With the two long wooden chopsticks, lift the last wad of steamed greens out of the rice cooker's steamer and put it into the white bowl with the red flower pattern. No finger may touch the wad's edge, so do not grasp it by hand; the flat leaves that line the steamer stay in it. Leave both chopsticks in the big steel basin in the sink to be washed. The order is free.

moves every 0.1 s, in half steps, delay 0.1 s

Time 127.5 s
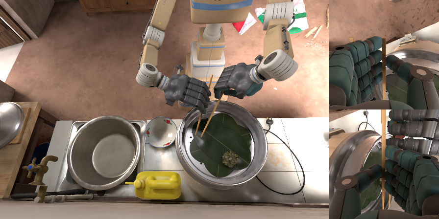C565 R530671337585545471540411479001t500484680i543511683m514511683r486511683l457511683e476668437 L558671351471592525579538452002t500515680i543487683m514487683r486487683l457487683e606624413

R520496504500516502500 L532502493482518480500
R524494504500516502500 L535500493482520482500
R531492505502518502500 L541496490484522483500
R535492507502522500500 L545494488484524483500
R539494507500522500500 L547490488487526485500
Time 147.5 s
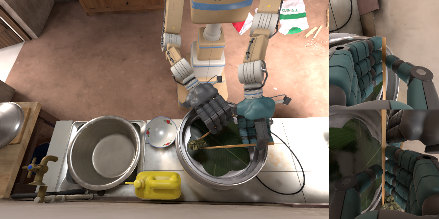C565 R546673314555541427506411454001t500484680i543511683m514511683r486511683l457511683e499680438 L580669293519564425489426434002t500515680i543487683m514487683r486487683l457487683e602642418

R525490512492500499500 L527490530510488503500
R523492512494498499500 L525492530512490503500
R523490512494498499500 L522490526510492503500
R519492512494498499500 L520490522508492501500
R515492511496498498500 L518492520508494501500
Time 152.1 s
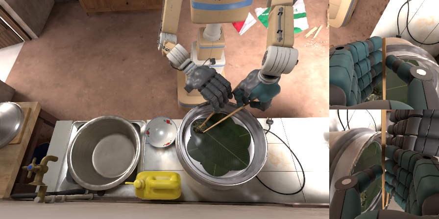C565 R548670337566544440527411464001t500484680i543511683m514511683r486511683l457511683e492685446 L581670337509600503552498415002t500515680i543487683m514487683r486487683l457487683e600601416

hold
hold
R502496502
hold
R500496502
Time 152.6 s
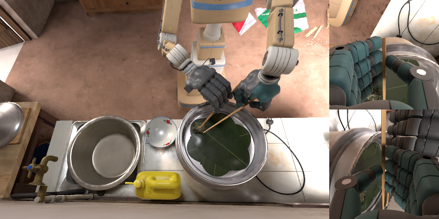C565 R548670337566544440527411464001t500484680i543511683m514511683r486511683l457511683e492685446 L581670336509600504553499415002t500515680i543487683m514487683r486487683l457487683e601603415

R500496502
hold
R502496502
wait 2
R503492508504502500500 L515496509496508496500e509530493
R505488514510502499500 L533512509497516492500e529600487
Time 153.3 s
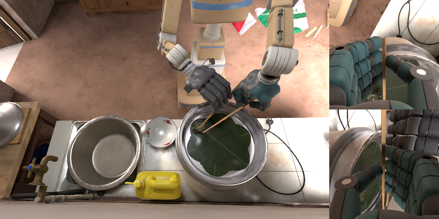C565 R548670337566545440527411464001t500484680i543511683m514511683r486511683l457511683e492685446 L581670336509600503552498415002t500515680i543487683m514487683r486487683l457487683e601605415

R508486517512502499500 L530498497489522493500
R508490517514504499500 L529494491485526493500
R506488520514504497500 L525486490487526491500
R504492522516502497500 L526498494491526489500
R506492522516502497500 L523496492491526489500
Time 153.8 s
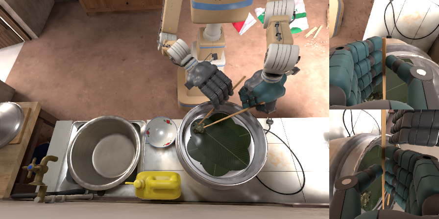C565 R549668341565550443524415452001t500484680i543511683m514511683r486511683l457511683e492683444 L588669331516598491531486406002t500515680i543487683m514487683r486487683l457487683e607627413

R506496524516502497500 L521500492493526489500
R506500526516502495500 L520500496495524488500
R504506526516502495500 L514502501497520488500
R504510524514502497500 L510502503499518490500
R504510520512502497500 L507504505499516490500
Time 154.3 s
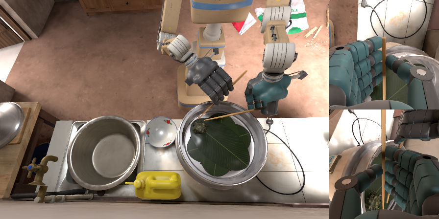C565 R550669347566555450519423440001t500484680i543511683m514511683r486511683l457511683e491684445 L592670328523596482507480402002t500515680i543487683m514487683r486487683l457487683e607633414

R503512516512500495500 L505504506497514488500
R503512512514500495500 L500502502497512488500
R500510502514502495500 L498500496495512486500
R499506494513504493500 L495498492495510486500
R497506490515502491500 L493498493495508486500
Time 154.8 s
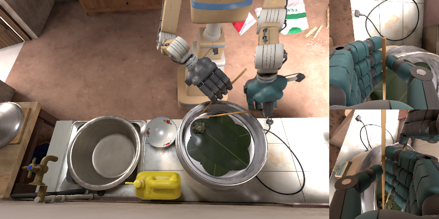C565 R550673349568558455514430430001t500484680i543511683m514511683r486511683l457511683e491683445 L592671327532592476492478403002t500515680i543487683m514487683r486487683l457487683e603635416

R497504488513502491500 L493494495493508487500
R497500490509504493500 L494496499493506491500
R499498492508504495500 L496494500495502494500
L500494504498502496500
hold
